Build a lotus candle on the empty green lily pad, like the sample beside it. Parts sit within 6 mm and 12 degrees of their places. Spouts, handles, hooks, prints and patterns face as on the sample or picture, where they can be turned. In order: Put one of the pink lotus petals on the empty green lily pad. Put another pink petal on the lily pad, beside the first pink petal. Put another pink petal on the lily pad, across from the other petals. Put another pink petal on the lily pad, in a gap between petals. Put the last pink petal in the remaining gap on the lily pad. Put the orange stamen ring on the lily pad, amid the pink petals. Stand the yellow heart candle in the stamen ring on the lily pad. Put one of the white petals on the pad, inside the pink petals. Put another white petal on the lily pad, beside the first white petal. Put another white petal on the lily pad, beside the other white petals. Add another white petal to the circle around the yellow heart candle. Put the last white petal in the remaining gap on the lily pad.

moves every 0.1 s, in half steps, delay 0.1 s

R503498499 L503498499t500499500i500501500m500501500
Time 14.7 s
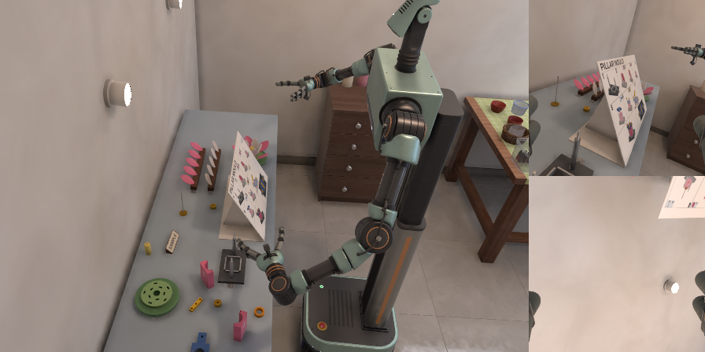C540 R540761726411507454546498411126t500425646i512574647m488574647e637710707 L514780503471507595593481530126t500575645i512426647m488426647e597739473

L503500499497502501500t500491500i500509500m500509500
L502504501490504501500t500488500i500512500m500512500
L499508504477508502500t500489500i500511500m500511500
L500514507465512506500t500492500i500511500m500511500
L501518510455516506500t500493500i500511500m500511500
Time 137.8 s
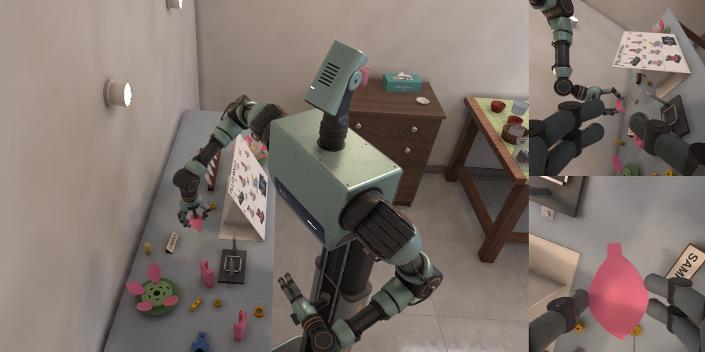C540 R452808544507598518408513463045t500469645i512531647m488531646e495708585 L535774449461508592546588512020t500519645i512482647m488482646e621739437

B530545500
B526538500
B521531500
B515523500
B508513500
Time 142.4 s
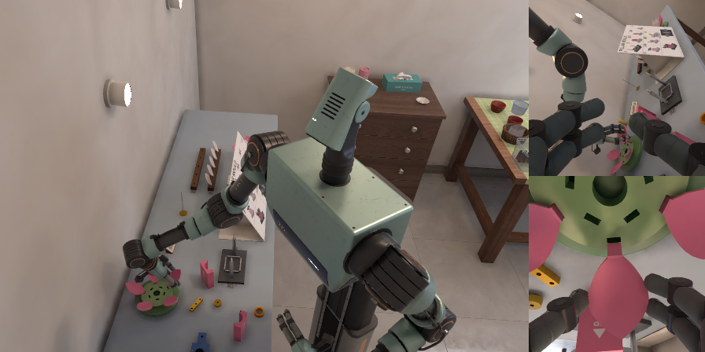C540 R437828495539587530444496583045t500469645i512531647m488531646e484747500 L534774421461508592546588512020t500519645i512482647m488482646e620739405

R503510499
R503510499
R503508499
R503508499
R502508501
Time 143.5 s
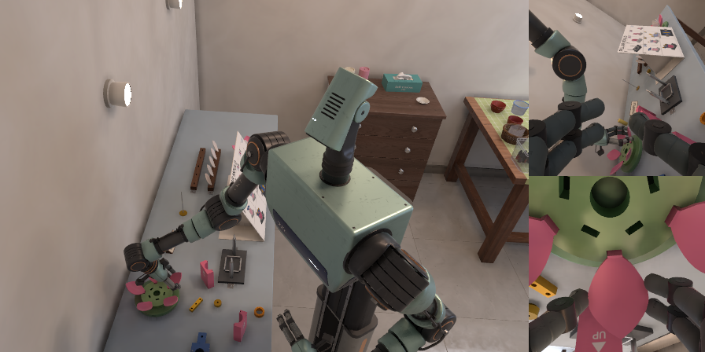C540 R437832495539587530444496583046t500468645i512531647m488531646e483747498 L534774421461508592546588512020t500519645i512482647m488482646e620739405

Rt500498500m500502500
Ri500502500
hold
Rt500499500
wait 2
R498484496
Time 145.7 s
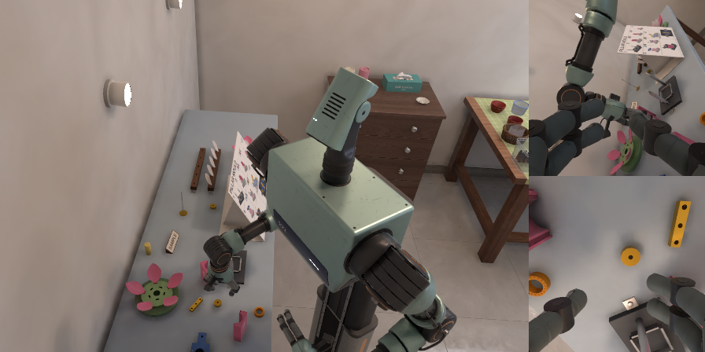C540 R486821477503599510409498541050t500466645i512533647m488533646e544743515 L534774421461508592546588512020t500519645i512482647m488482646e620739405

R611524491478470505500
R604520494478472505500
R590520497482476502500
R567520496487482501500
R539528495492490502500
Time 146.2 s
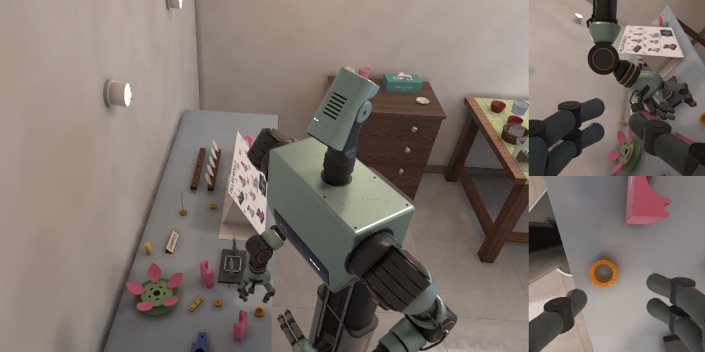C540 R513827475499600492401500517050t500466645i512533647m488533646e570726513 L534774421461508592546588512020t500519645i512482647m488482646e620739405

R515538495497496501500
R502538497
R497528498
R497516501
R498508499
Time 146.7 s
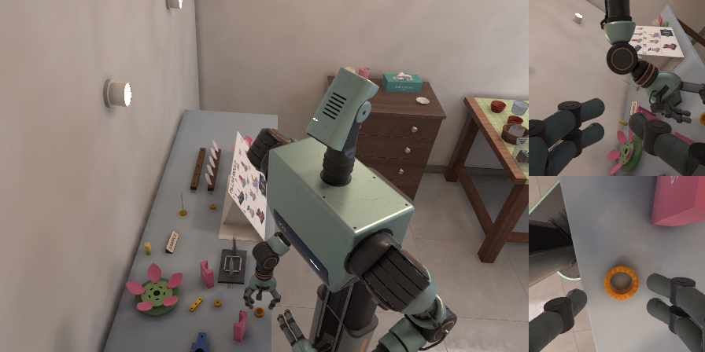C540 R517835474498599490401500514050t500466645i512533647m488533646e571726511 L534774421461508592546588512020t500519645i512482647m488482646e620739405

hold
hold
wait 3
R497500501
R496500499
hold
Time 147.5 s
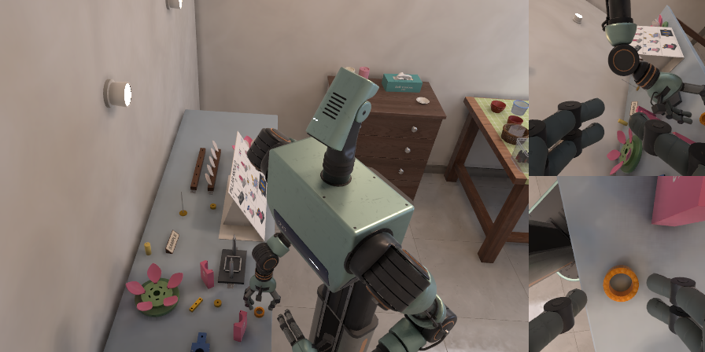C540 R517836474498599490401500514050t500466645i512533647m488533646e570727511 L534774421461508592546588512020t500519645i512482647m488482646e620739405

hold
hold
R499502502t500501500i500499500m500499500
R499508502t500506499i500495499m500495499
R498516499t500503500i500497500m500497500
R499522497t500507499i500495499m500495499
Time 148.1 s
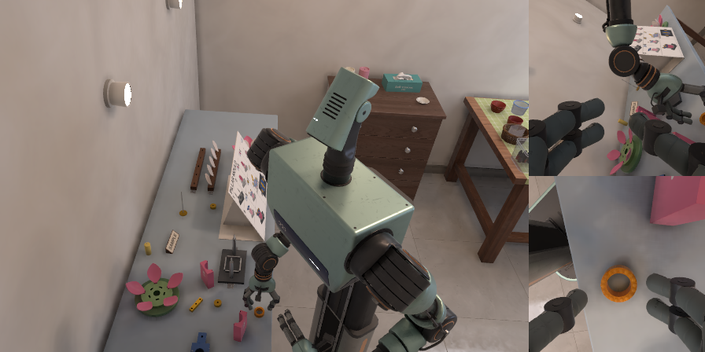C540 R516837474498599490401500514048t500467645i512532647m488532646e569728511 L534774421461508592546588512020t500519645i512482647m488482646e620739405

R499524497t500500501i500500501m500501500
R498520496m500500501
R498516499m500501501
R498512499
Rt500499500
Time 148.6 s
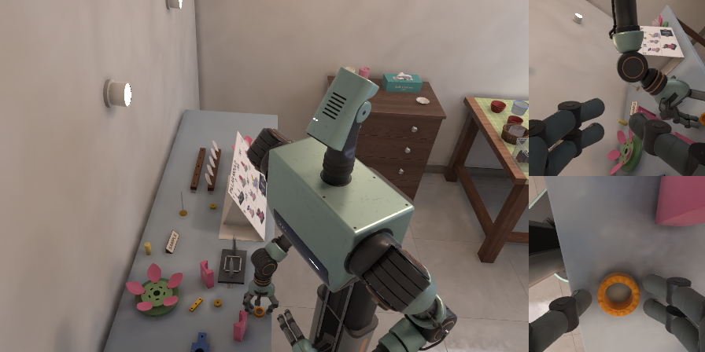C540 R516843474498599490401500514043t500470646i512530647m488530647e567731510 L534774421461508592546588512020t500519645i512482647m488482646e620739405

hold
hold
Rt500506500i500494500m500495500
R500500500
Ri500494500m500495500
Rt500502499i500497499m500498499
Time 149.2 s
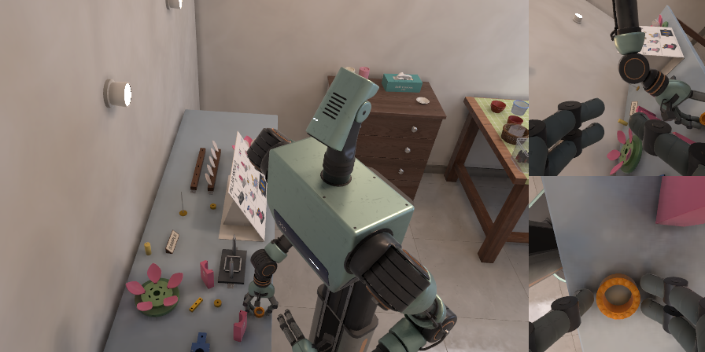C540 R516843474498599490401500514039t500472646i512528647m488528647e567731509 L534774421461508592546588512020t500519645i512482647m488482646e620739405

Rt500506498i500495498m500496499
Rt500501500i500499500m500498500
R500492500t500502500i500498500
R500480500t500505499i500496499m500497499
R497470501t500508497i500493498m500495498
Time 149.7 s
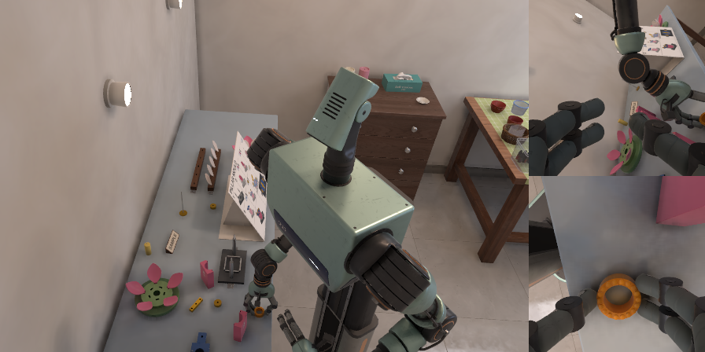C540 R516843474498599490401500514031t500475645i512524647m488524647e567731509 L534774421461508592546588512020t500519645i512482647m488482646e620739405

R489464502t500506498i500495499m500496499
R468460508499500502500
R439452513498500503500
R412448517499500504500t500504499
R395454515499498504500
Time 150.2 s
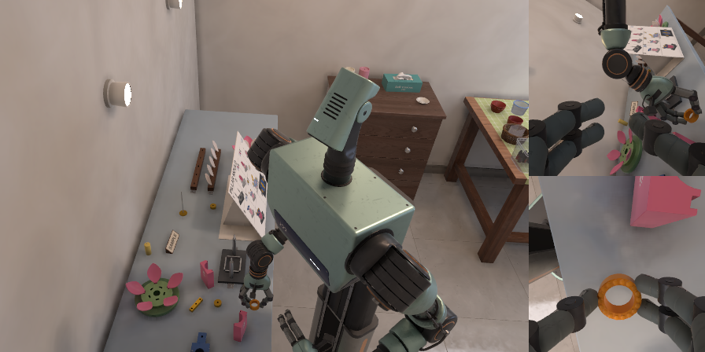C540 R509833475497599489401499514029t500477645i512523647m488524646e566729516 L534774421461508592546588512020t500519645i512482647m488482646e620739405

R383462514501498503500
R379470514503498502500i500496499m500497499
R377474513t500503499
R380480512
R381484513502500501500i500497499
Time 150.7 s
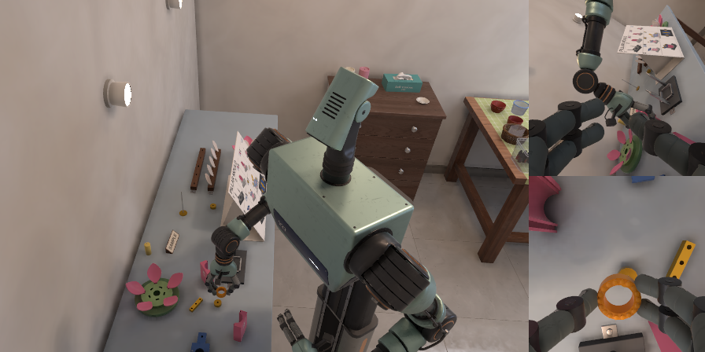C540 R479823480495599490401496512029t500477645i512523647m488524646e538735532 L534774421461508592546588512020t500519645i512482647m488482646e620739405

R379484514t500504499i500496499
R379488514503500499500t500505499
R379494514501500498500
R381500510499500497500
R387506508498500496500
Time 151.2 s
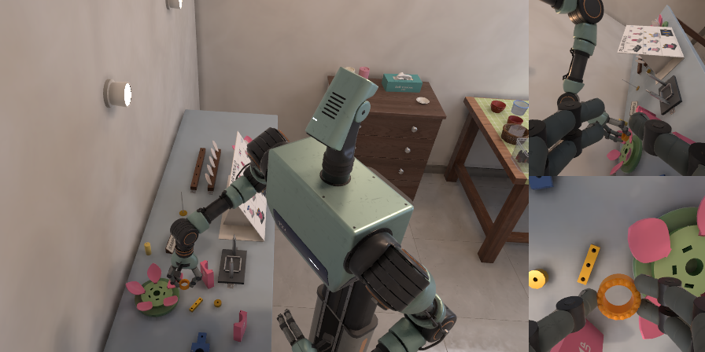C540 R446820484495600491401497512029t500476645i512523647m488523646e510737534 L534774421461508592546588512020t500519645i512482647m488482646e620739405

R403514506
R428520503499502497500t500504499
R456528502
R483540501500500500500i500497499m500498500
R500544500t500503499
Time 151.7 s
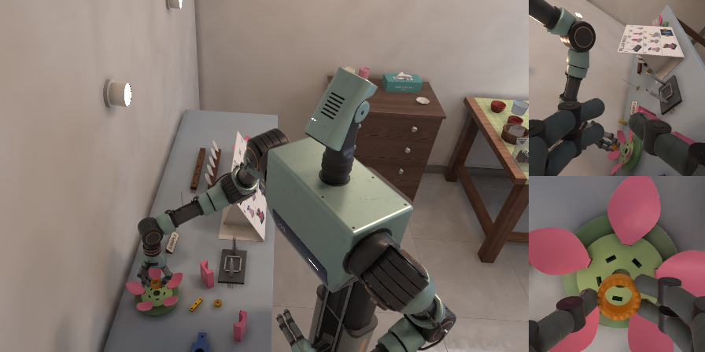C540 R424824485499599490401500513029t500476645i512523647m488523646e493742522 L533774421461508592546588512020t500519645i512482647m488482646e620739405

R504532501
R503520499
R501510498
hold
hold
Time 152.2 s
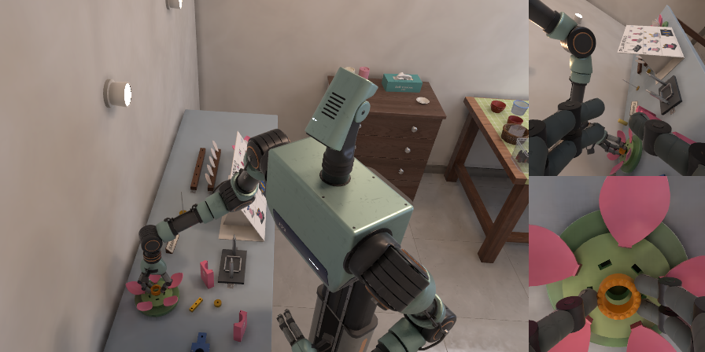C540 R423833486499599490401500513030t500476645i512523646m488524646e492744517 L534774421461508592546588512020t500519645i512482647m488482646e620739405

hold
hold
hold
R503498499
R504498501
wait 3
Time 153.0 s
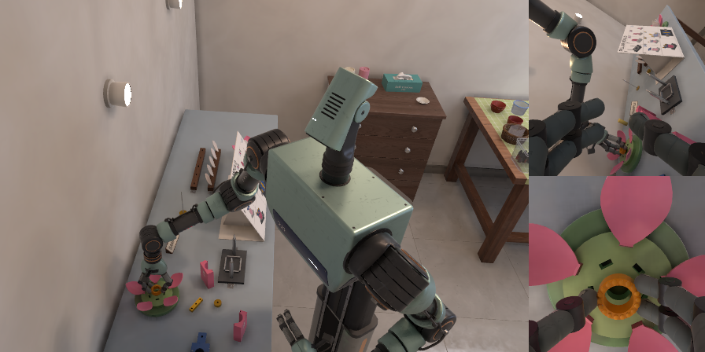C540 R423833486499599490401500513030t500476645i512523646m488524646e493744517 L534774421461508592546588512020t500519645i512482647m488482646e620739405

R501500498504500501500
R501502496509500501500
R501504496
R502506497
R503506499
R502504501
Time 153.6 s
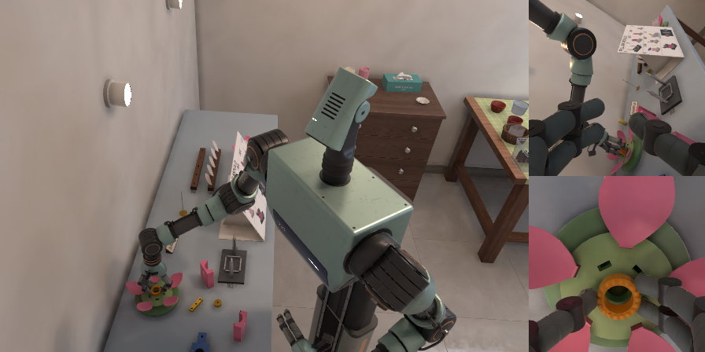C540 R423835485498600494401499513030t500476645i512523646m488524646e493745514 L534774421461508592546588512020t500519645i512482647m488482646e620739405

R502502501
hold
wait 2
Rt500502500i500498500
Rt500500501i500499500m500499500
Rt500498500i500502500m500502500
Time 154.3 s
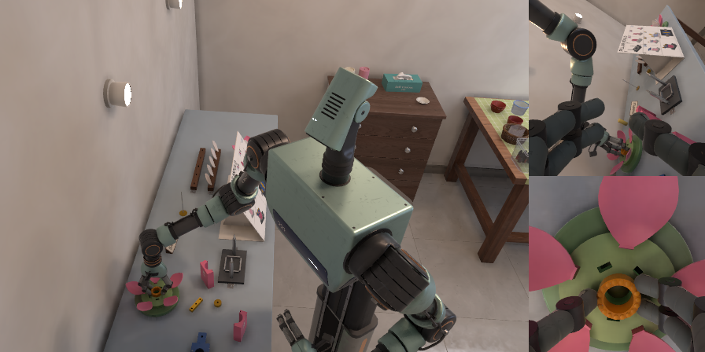C540 R423835485498600494401499513030t500476645i512523646m488524646e493746514 L534774421461508592546588512020t500519645i512482647m488482646e620739405

Rt500497500i500503500m500503500
Rt500496499i500505500m500505500
Rt500495500i500506500m500505500
hold
hold
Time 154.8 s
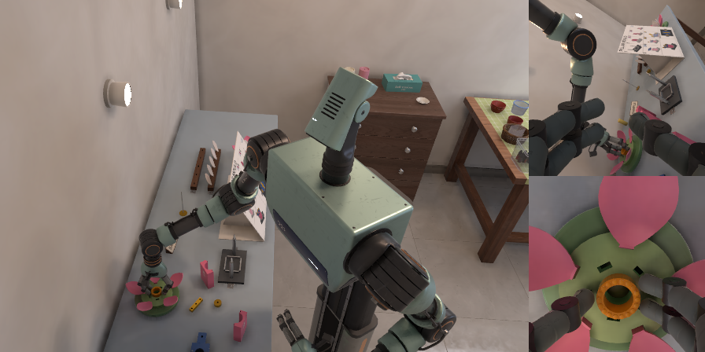C540 R423835485498600494401499513037t500472645i512526647m488527646e493746514 L534774421461508592546588512020t500519645i512482647m488482646e620739405

hold
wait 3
R502482501
R502466501
R501458506499504502500
R496456509498508503500
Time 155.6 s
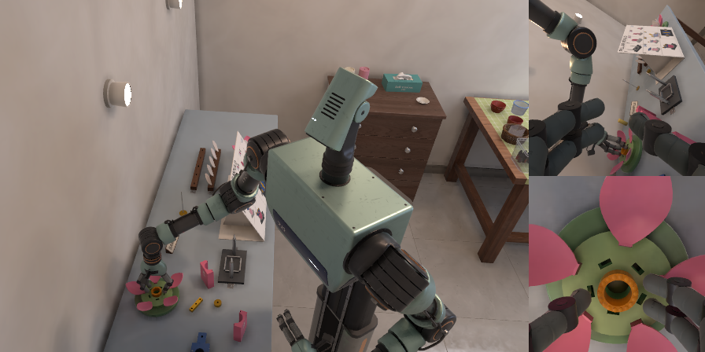C540 R423832486498600494401499513043t500469646i512530647m488530647e493745516 L534774421461508592546588512020t500519645i512482647m488482646e620739405

R485458523495522511500
R470462535493536517500
R465468546490548522500
R464472551487554523500
R469478554487556523500
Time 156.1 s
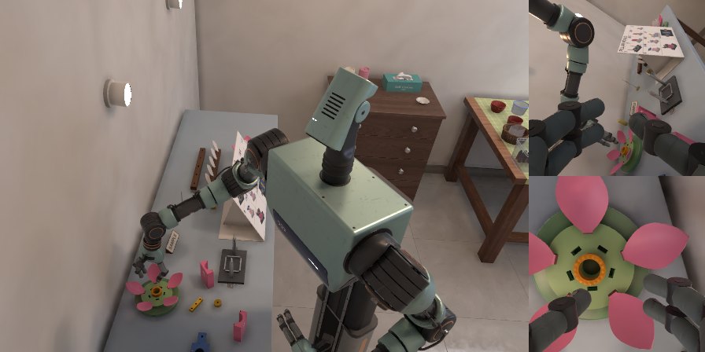C540 R417822493484598491408489538043t500469646i512530647m488530647e494737529 L534774421461508592546588512020t500519645i512482647m488482646e620739405

R473480556487556523500
R479484558486558522500
R485486559485558519500
R488490562485558516500
R493492562485558516500
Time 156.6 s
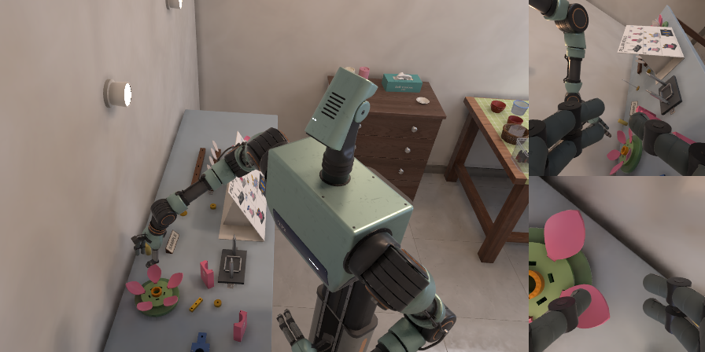C540 R410817509461592494443482580043t500469646i512530647m488530647e496726542 L534774421461508592546588512020t500519645i512482647m488482646e620739405

R496494564484560513500
R499496564485558512500
R501500565483558511500
R502502559485556509500
R503506550487548508500
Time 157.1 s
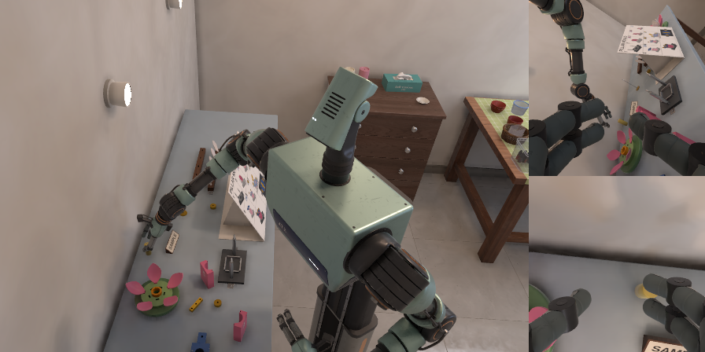C540 R408816526450586505494491599043t500469646i512530647m488530647e497719548 L534774421461508592546588512020t500519645i512482647m488482646e620739405

R503510540490538508500
R499524523493524503500
R496536509497510501500
R497534501
R498524499
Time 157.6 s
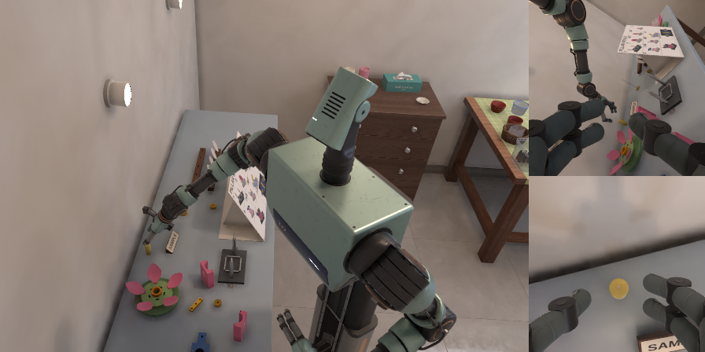C540 R408822536449585512524500597043t500469646i512530647m488530647e498723545 L534774421461508592546588512020t500519645i512482647m488482646e620739405

R499514497
R501506498500502500500
hold
hold
hold
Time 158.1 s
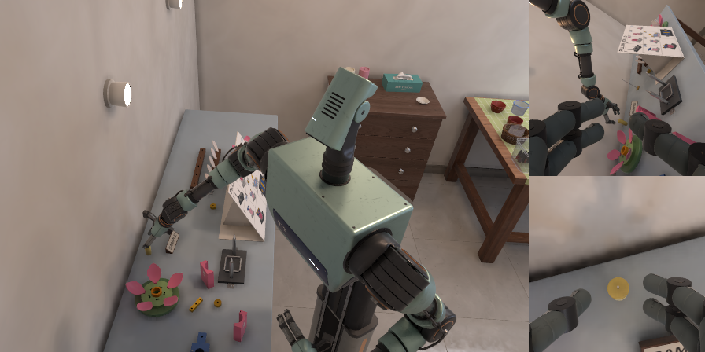C540 R407826536449585513524500597043t500469646i512530647m488530647e499728542 L534774421461508592546588512020t500519645i512482647m488482646e620739405

R498508499t500505500i500495500m500495500
R494518501
R493522500t500505500i500495500m500495500
R493522500t500503499
R494520498t500508498i500494499m500494499
R496518499t500501500i500499500m500499500
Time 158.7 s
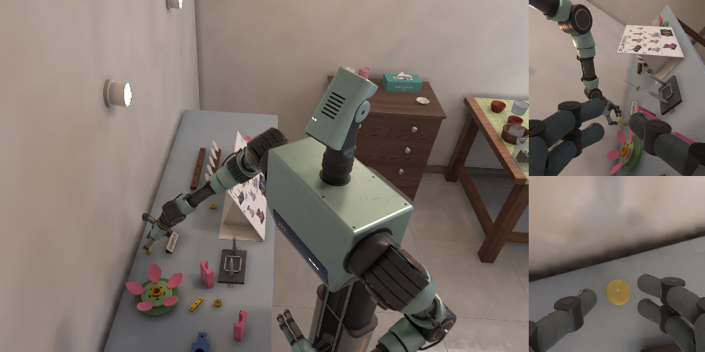C540 R406831537449585513524500597033t500475645i512525647m488525646e498732537 L534774421461508592546588512020t500519645i512482647m488482646e620739405

R497514501t500499501
R498508499t500496501
R499504497
R501500498t500499500
hold
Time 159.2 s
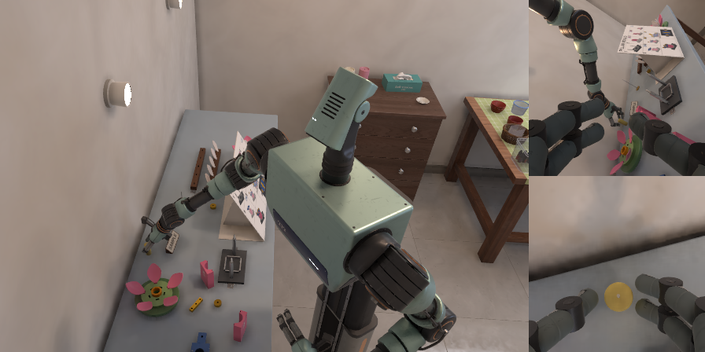C540 R405835537449585513524500597031t500475645i512524647m488523646e496735533 L534774421461508592546588512020t500519645i512482647m488482646e620739405

hold
Rt500505500i500495500m500496500
hold
Rt500505500i500495500m500495500
Rt500505500i500495500m500495500
Rt500502500i500499500m500499500
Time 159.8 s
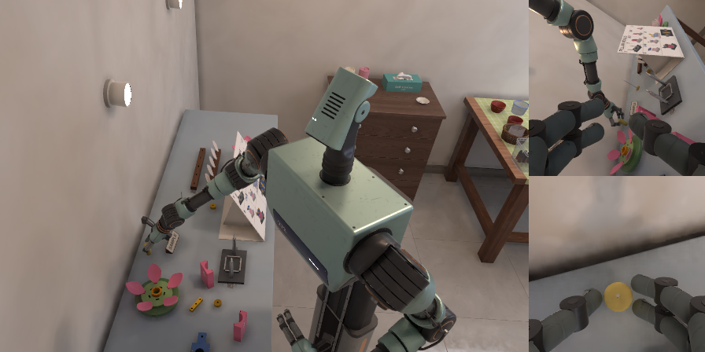C540 R405835537449585513524500597023t500479645i512519647m488520646e496735533 L534774421461508592546588512020t500519645i512482647m488482646e620739405

Rt500504499i500497499m500498499
Rt500506498i500495499m500496499
hold
R501492498i500495498m500496499
R501480498t500506498i500495498m500496499
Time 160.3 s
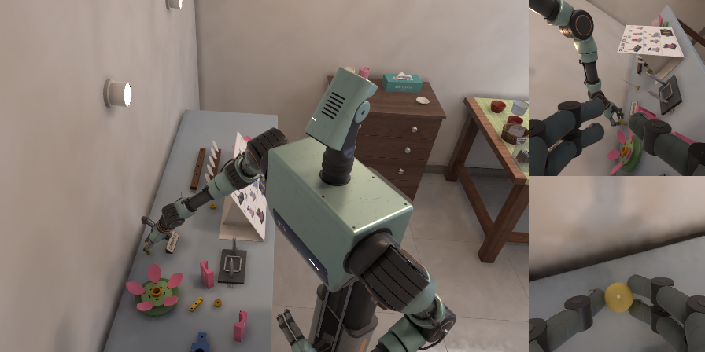C540 R405835537449585513524500597017t500483645i512517647m488517646e496735533 L534774421461508592546588512020t500519645i512482647m488482646e620739405

R501470496
R499464487501500503500
R495456471499500504500
R495446446497500505500
R495436423496500509500
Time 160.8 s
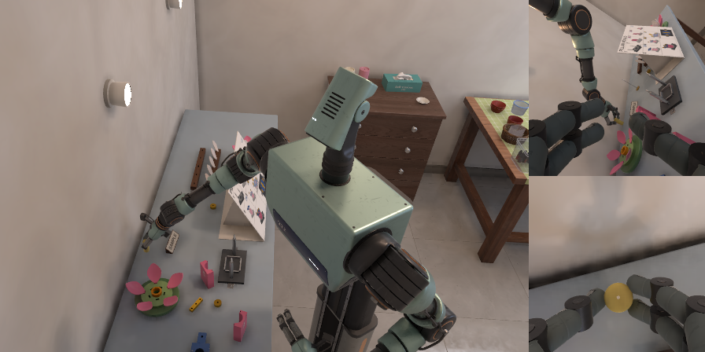C540 R404827534447584513524501597016t500483645i512516646m488516646e498731539 L534774421461508592546588512020t500519645i512482647m488482646e620739405

R503432408495502511500
R511436402495504511500
R520446401497504508500
R532468407
R548490412502500497500
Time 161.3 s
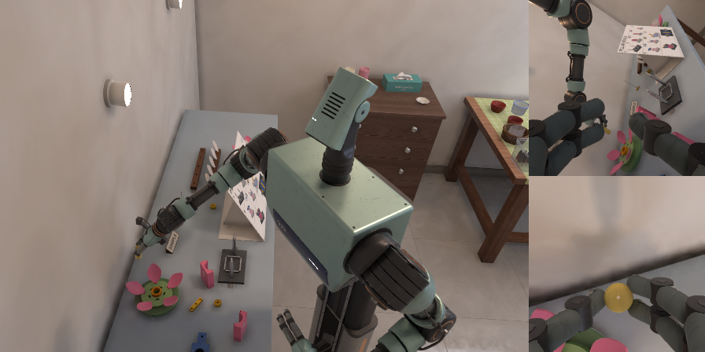C540 R405811510441580511526506596016t500483645i512516646m488516646e501730540 L534774421461508592546588512020t500519645i512482647m488482646e620739405

R560504420504498491500
R564502420505496489500
R558500433505496489500
R546504449502496489500
R530520469
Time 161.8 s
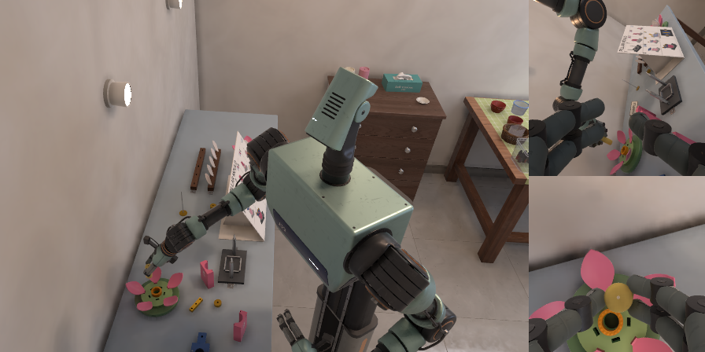C540 R419810490446583513525502597016t500483645i512516646m488516646e513742527 L534774421461508592546588512020t500519645i512482647m488482646e620739405

R514538485
R504544498
R500534500
R500520500
R501510498
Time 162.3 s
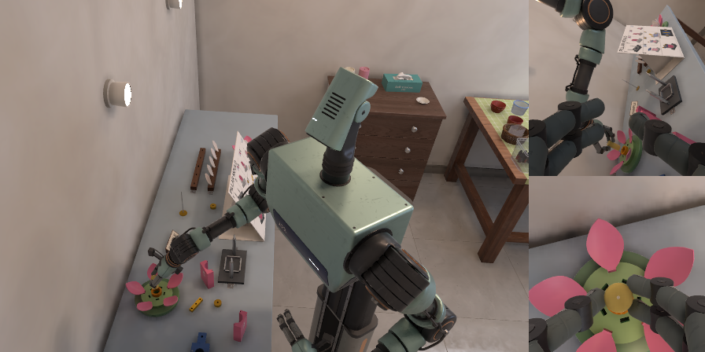C540 R424818485448585512524500597016t500483645i512516646m488516646e517747520 L534774421461508592546588512020t500519645i512482647m488482646e620739405

R503504499
hold
hold
R500498500
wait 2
R500502500501500496500
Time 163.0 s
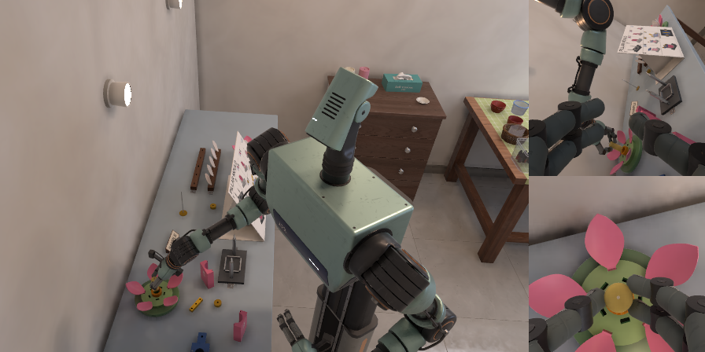C540 R424821485448585512524500597016t500483645i512516646m488516646e517747519 L534774421461508592546588512020t500519645i512482647m488482646e620739405

R500506500499500490500
R498508499
R498510499
R502512501
R503510499
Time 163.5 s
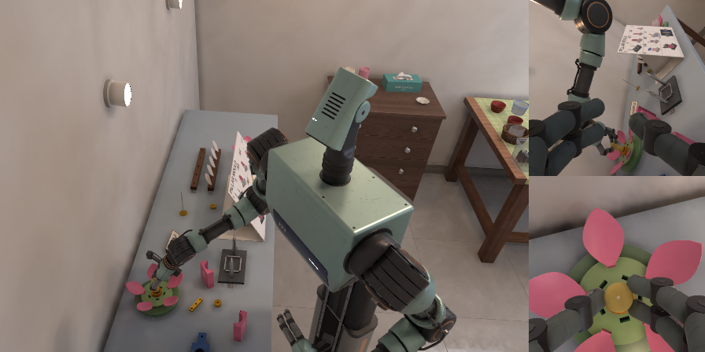C540 R424823485452587512524500597016t500483645i512516646m488516646e515747518 L534774421461508592546588512020t500519645i512482647m488482646e620739405

R503510499
R501510498
R500510500
R500510500
R500510500
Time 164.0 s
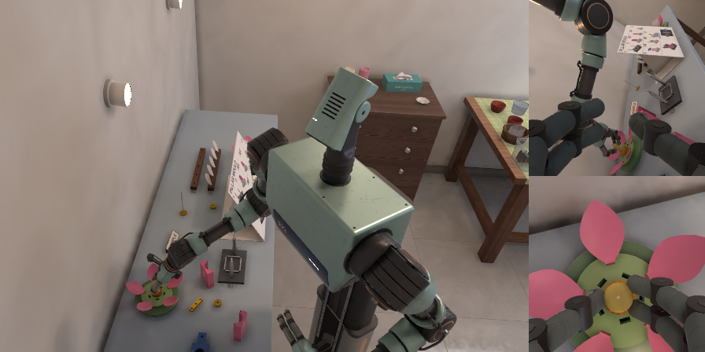C540 R424826485452587512524500597016t500483645i512516646m488516646e516748516 L534774421461508592546588512020t500519645i512482647m488482646e620739405

R501508498
R503508499
R503510499i500496499m500495498
R500510500
R500508500
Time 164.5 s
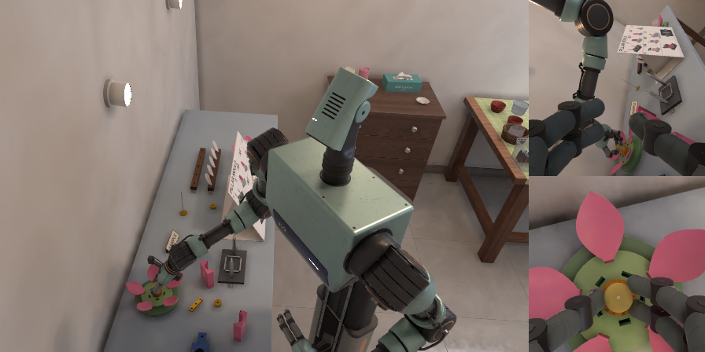C540 R424829485452587512524500597016t500483645i512516646m488516646e516749515 L534774421461508592546588512020t500519645i512482647m488482646e620739405

hold
hold
hold
Rt500503499i500498499m500498499
Rt500501500i500499500m500499500
Rt500498500i500502500m500501500
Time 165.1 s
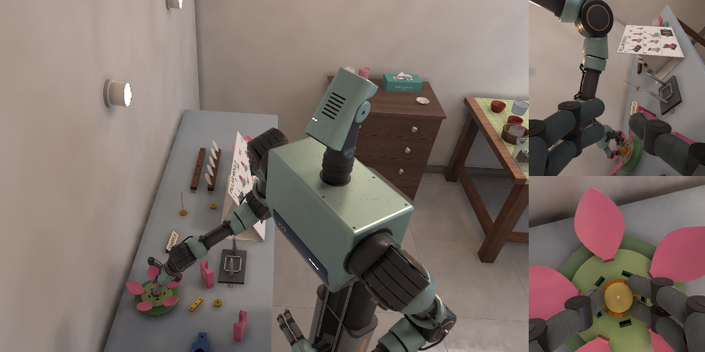C540 R424830485452587512524500597017t500483645i512517646m488517646e515749514 L534774421461508592546588512020t500519645i512482647m488482646e620739405

Rt500497500i500503500m500503500
Rt500496500i500504500m500504500
Rt500495500i500505500m500506500
Rt500495500
Ri500503500
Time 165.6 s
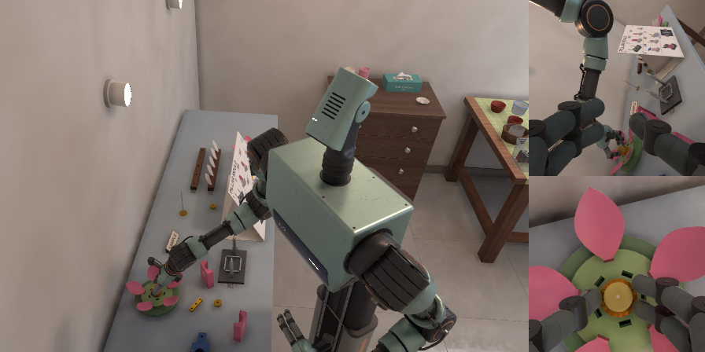C540 R424830485452587512524500597027t500478645i512521646m488521646e515749514 L534774421461508592546588512020t500519645i512482647m488482646e620739405

R501500498
hold
hold
hold
R504486501
R508470498
